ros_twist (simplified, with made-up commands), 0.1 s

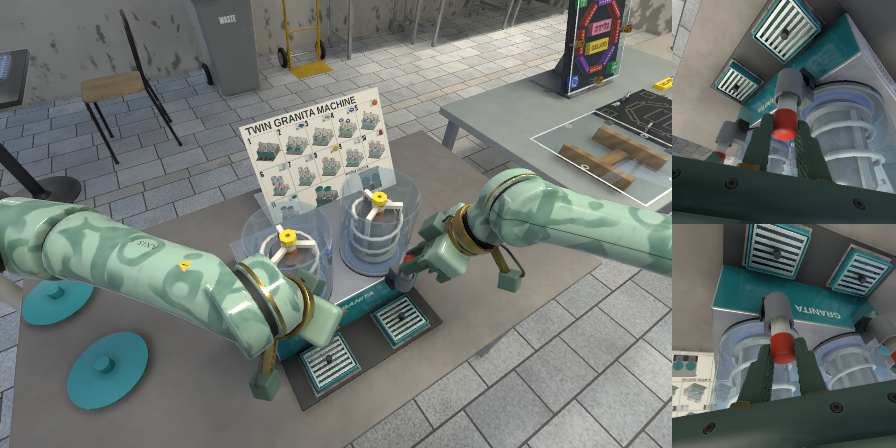R 462 -128 207, 24 42 -88, -87 50 0, 23. L 374 26 208, 41 -24 -88, 50 87 0, 23. Base. Head 0 49. Camera 154 0 654, 66 0 -75, 0 -100 0

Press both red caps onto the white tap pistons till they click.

right_twist: {linear: {x: 0.000, y: 0.000, z: 0.000}, angular: {x: 0.00, y: 0.00, z: 0.00}}
right_gripper: {position: 0.000}
left_twist: {linear: {x: 0.000, y: 0.000, z: 0.000}, angular: {x: 0.00, y: 0.00, z: 0.00}}
left_gripper: {position: 0.014}
cmd_vel: {linear: {x: 0.000, y: 0.000}, angular: {z: 0.00}}
head: {pan: 0.00, tilt: 0.00}
